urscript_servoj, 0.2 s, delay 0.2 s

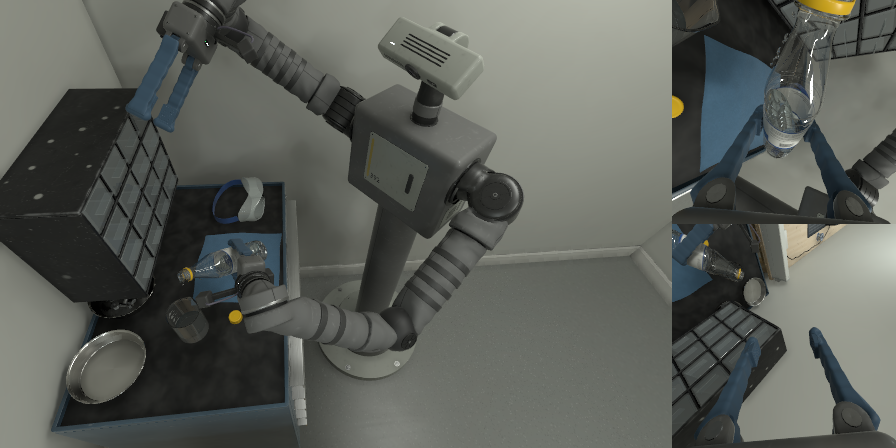R joints 136 46 -85 101 -118 100 -101, 553 -187 479, 77 19 -61, 44 55 71, 79. L joints 53 4 -29 86 -132 113 -11, 523 -112 123, -21 -84 -50, -43 -38 82, 53. Camera 692 349 799, -47 -43 -77, -71 70 5
servoj([2.3671, 0.8085, -1.4806, 1.7569, -2.0611, 1.7417, -1.7583]) # right
rq_move(93) # right
servoj([0.9214, 0.0692, -0.5012, 1.5024, -2.3012, 1.9783, -0.1910]) # left
rq_move(146) # left

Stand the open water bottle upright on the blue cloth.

servoj([0.9215, 0.0853, -0.5677, 1.6655, -2.3974, 1.8566, -0.2420]) # left
rq_move(154) # left
